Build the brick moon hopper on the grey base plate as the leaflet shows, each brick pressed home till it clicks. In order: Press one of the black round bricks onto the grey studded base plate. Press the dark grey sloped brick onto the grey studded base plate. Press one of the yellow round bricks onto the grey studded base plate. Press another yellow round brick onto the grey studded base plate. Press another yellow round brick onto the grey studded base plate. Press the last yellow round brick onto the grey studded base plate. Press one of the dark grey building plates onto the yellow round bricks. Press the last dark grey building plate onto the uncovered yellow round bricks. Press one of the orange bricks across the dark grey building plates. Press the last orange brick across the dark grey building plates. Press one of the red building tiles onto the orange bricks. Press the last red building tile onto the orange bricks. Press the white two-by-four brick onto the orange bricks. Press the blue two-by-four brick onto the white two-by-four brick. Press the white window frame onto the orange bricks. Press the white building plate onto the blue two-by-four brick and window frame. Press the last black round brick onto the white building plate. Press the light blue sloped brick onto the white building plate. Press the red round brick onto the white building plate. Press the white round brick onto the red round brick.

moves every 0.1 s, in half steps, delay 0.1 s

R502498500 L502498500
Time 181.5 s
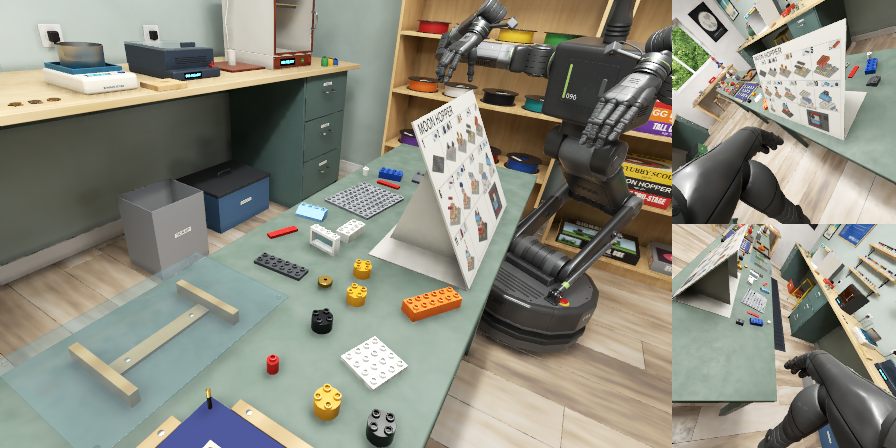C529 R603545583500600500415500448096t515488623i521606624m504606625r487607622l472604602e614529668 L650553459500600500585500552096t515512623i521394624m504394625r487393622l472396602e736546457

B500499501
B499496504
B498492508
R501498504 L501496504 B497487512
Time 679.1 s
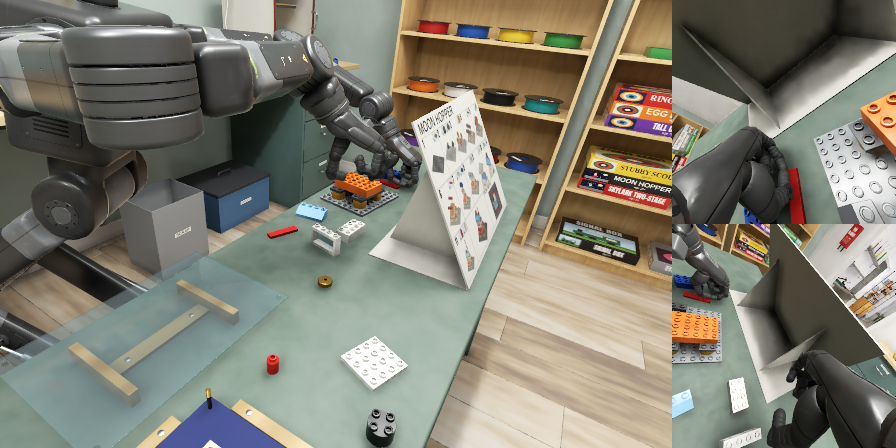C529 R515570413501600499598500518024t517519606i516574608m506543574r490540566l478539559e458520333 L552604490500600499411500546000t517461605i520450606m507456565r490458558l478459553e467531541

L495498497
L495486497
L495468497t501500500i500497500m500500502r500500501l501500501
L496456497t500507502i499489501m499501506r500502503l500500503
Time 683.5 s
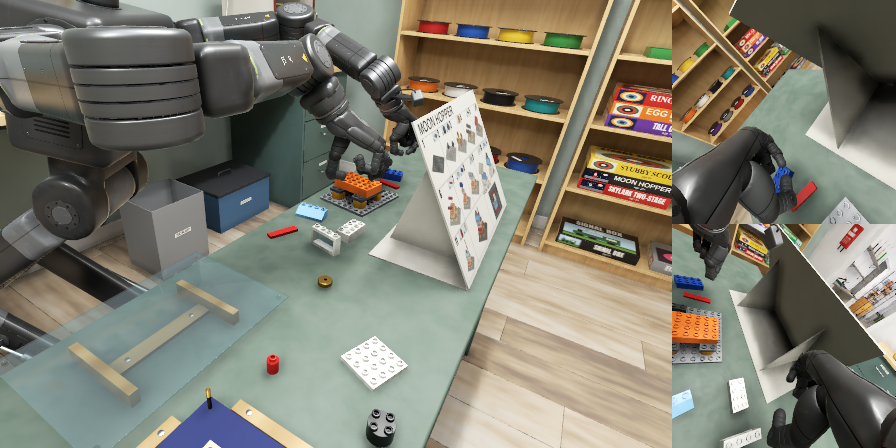C529 R515570413501600499598499518024t517519606i516574608m506543574r490540566l478539559e458520333 L550582491500600500418500443003t517468607i518442608m507457574r490460566l479461559e472514529

L485498505500568500500i501505499e470512559
L483502505500566500500t500497499e471520555
L483502505500568500500t500497499e472520549
L483500505498568500500t500497500i500501500e473520544
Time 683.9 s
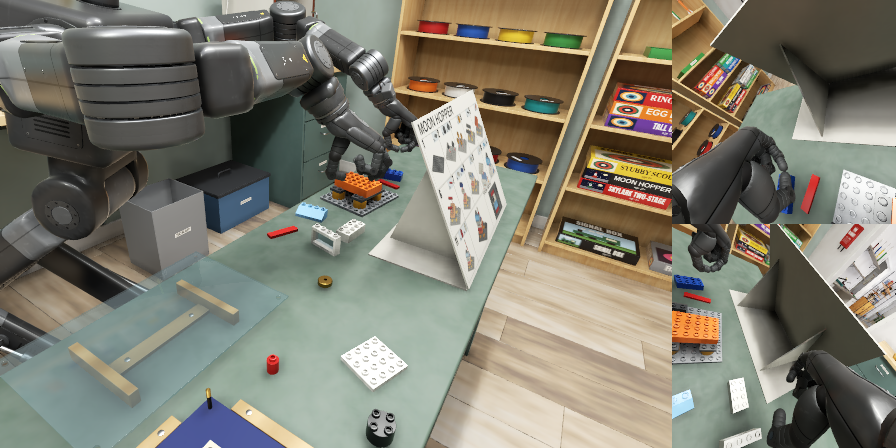C529 R515570413501600499598500518024t517519606i516574608m506543574r490540566l478539559e458520333 L547581492500600501401500486000t518464607i519448608m507457574r490460566l479461559e465514541

L483502505498564500500t500496500e479522535
L485502503500560500500t500496500
L487514502500548500500t500500499
L492528500500532500500t500498498i500503498m500500499r500499499l500499499
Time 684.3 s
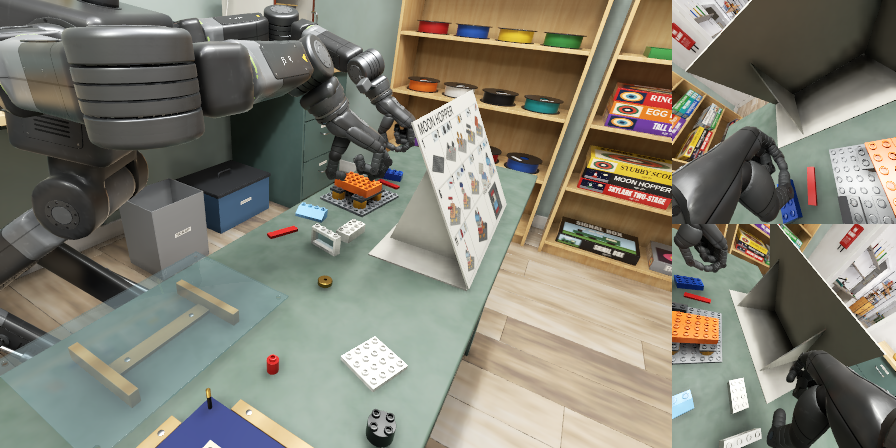C529 R515570413501600499598500518024t517519606i516574608m506543574r490540566l478539559e458520333 L545581493500600500405500531000t517460607i519448608m507457574r490460566l479461559e460516549

L492550500500518500500m500500497r500500497l501499498
L494558499t501497499i501504498l501499498
L495548497i501502499m500500497r500500497l500500498
L495530497m500500497l500500498
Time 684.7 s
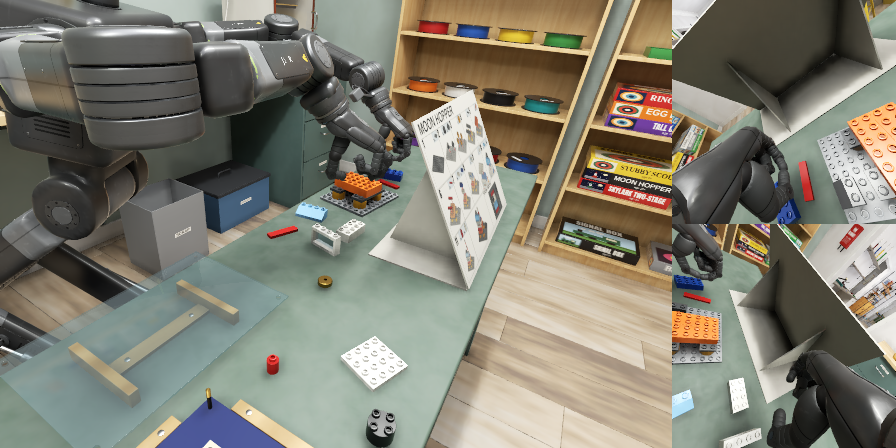C529 R515570413501600499598500518024t517519606i516574608m506543574r490540566l478539559e458520333 L544589494500600500411500545000t517461606i519449607m507457571r490460564l479460557e460522550

L495514495t500498499i500502499r500499498
Ll500499499
hold
hold
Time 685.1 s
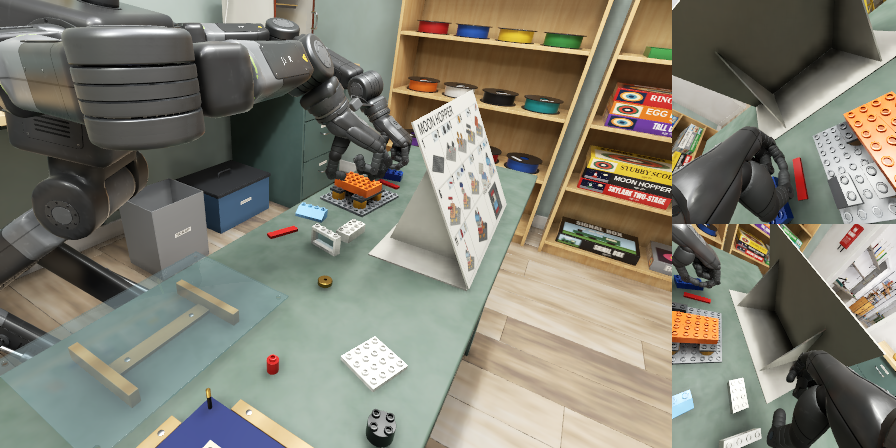C529 R515570413501600499598499518024t517519606i516574608m506543574r490540566l478539559e457520333 L544593494500600500411500545000t517461606i519449608m507457568r490459561l479460555e460524550

Li500502499
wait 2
L496514499
L498528500e510516490
L498540500
L496540497i500501499
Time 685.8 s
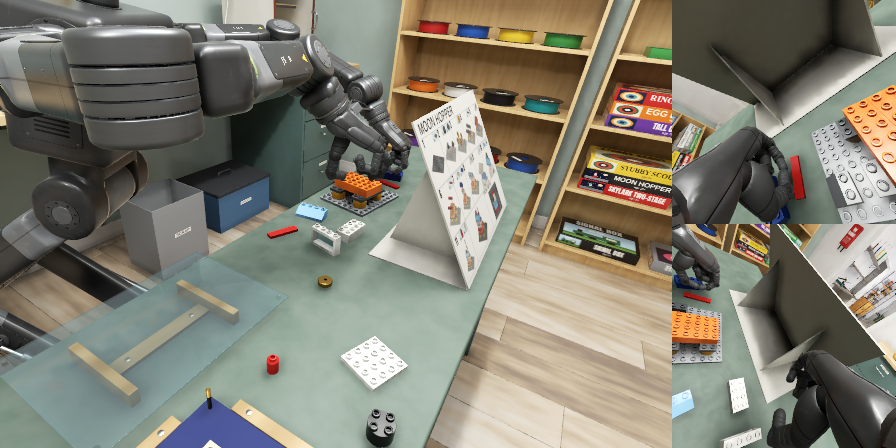C529 R515570413501600499598500518024t517519606i516574608m506543574r490540566l478539559e458520333 L544597494500600500411500545000t517461606i519449608m507457568r490459561l478460555e461525549

L495536497t500499499
L495528497
L495522497
L496518497
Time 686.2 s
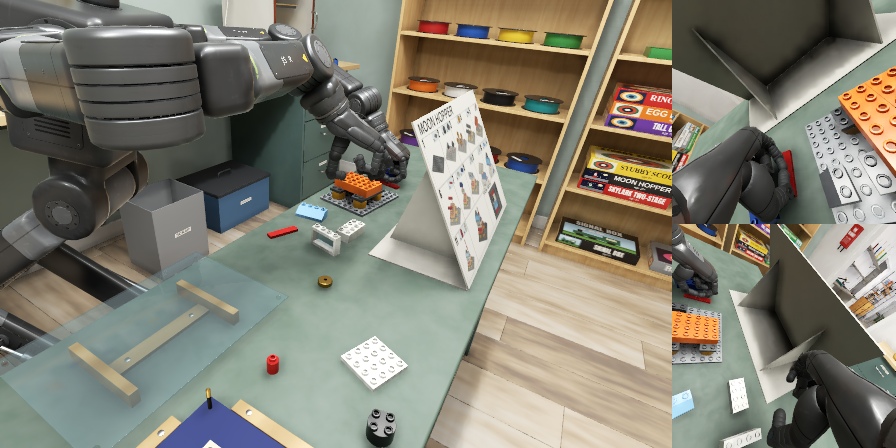C529 R515570413501600499598499518024t517519606i516574608m506543574r490540566l478539559e458520333 L544604494500600500411500545000t517461606i519449608m507457568r490459561l478460555e462528548

L501512494
L508510491t500497499i500502500
L522510484t501496499m500499498r499499498l500500499
L533510480i501503500l500500498
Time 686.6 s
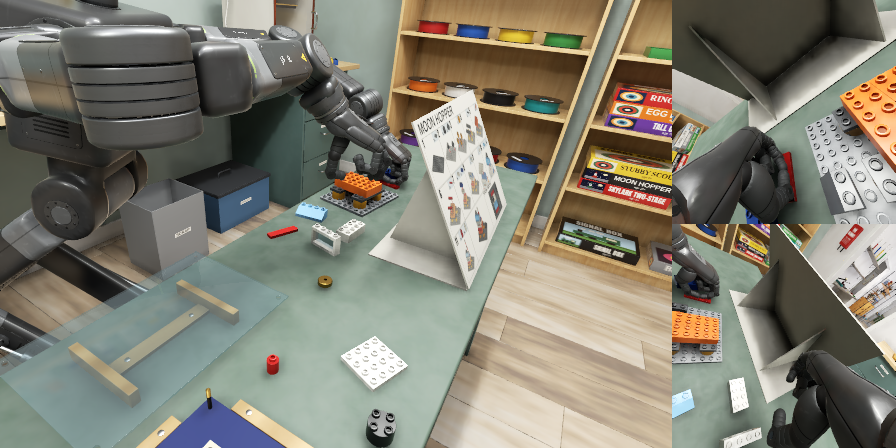C529 R515570413501600499598499518024t517519606i516574608m506543574r490540566l478539559e458520333 L546604493501600499411501545000t517461606i520450606m507457568r490459561l478460555e463529547

L530510481m500499498r500499497
L519510485m500500498l501499498
Li500502499
L497506495
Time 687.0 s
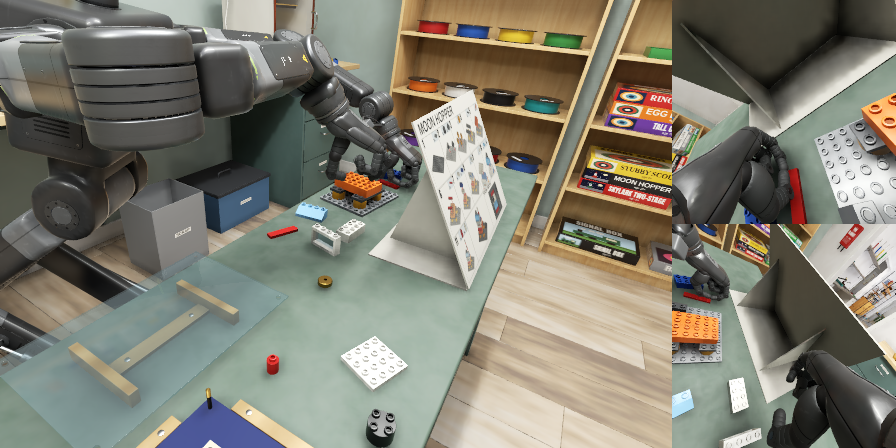C529 R515570413501600499598500518024t517519606i516574608m506543574r490540566l478539559e458520333 L552604490500600499411501545000t517461605i521451607m507456565r490458558l479459553e467531542

L495496497
L495484497e503496495
L495468497t501500500i499498500m500500502r500500501l500501501e500488498
L495458497t500507501i498489501m499500506r500502503l500502504
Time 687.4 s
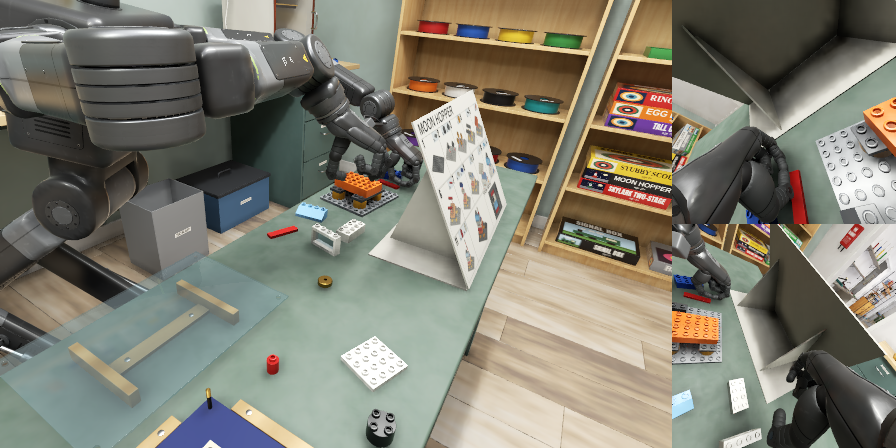C529 R515570413501600499598500518024t517519606i516574608m506543574r490540566l478539559e458520333 L552603490500600500411500545000t517461606i520450607m507456565r490458558l479459552e467530541

L495468497t500511501i498484501r500502507l500501503
Lt500511500i498486500m500500503l500501506
Lt500507500m500500502
Lm500500504r500500502l500501503
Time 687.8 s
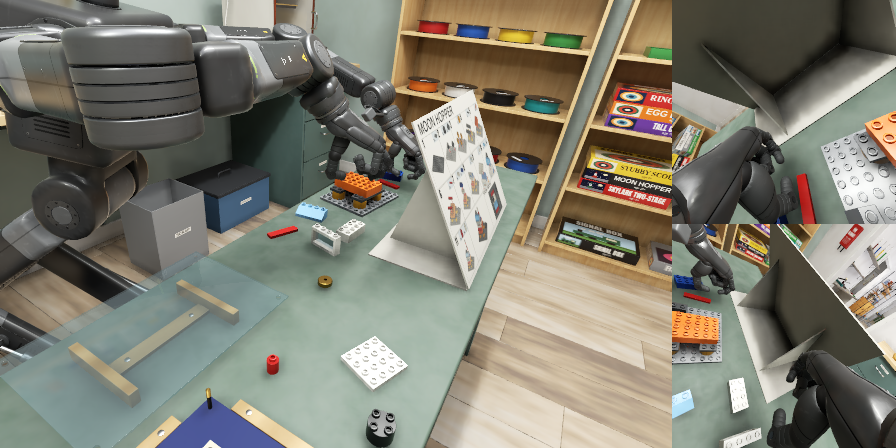C529 R515570413501600499598499518024t517519606i516574608m506543574r490540566l478539559e457520333 L552598490500600500411500545011t518472606i518434608m506456570r490460564l479461558e466527542

hold
L495496497m500500502
L495490497
L496474497500496500500
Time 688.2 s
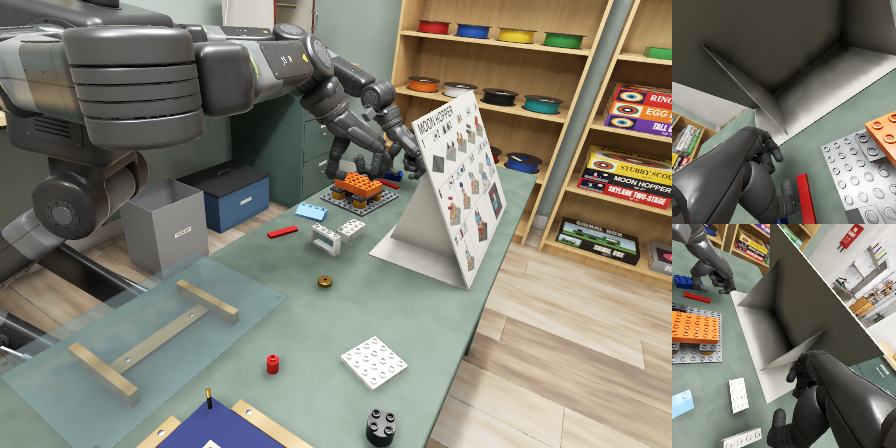C529 R515570413501600499598500518024t517519606i516574608m506543574r490540566l478539559e458520333 L552597490500600500411500545014t518473607i517432607m506456574r490460566l478461559e466527542

L496458497500486500500
L495452497500472500500
L492462498502456500500e505466487
L495476497502444500500e511466476
